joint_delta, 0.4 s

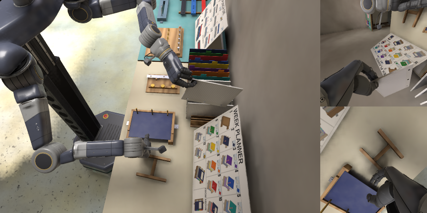R joints 51 53 -78 74 73 -86 97, 491 -180 69, -15 84 -52, 9 -51 -86, 31, tips 15 23 125, 24 70 126, 6 70 125, -10 40 66, -21 39 59. L joints 24 89 -86 89 40 -42 -16, 647 -11 345, 85 15 -50, -17 98 0, 0, tips 15 -39 124, 23 -53 125, 7 -54 125, -10 -43 56, -22 -42 51. Torso joints 628. Base. Camera 694 -528 956, -19 52 -84, 96 28 -5

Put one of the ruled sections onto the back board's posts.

R500522502513519490522498t500501500i500499500m500499500r500500500l500500500 L504509493514500492491500t502472487i498511495m498515491r500500500l501501501 B500500500
